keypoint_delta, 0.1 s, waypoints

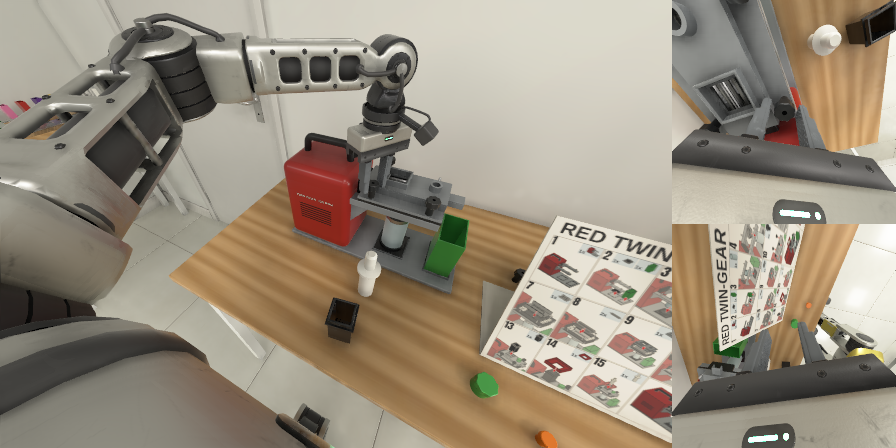R 418 156 93, -1 100 0, -2 0 -100, 38. L 78 273 394, 0 100 0, -86 0 -51, 35. Base. Head 26 45. Camera 513, 0 71 71, 100 0 0

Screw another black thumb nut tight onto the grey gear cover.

R499499501501501499502501499 L500499499529501476472501524 B500500500 E499500
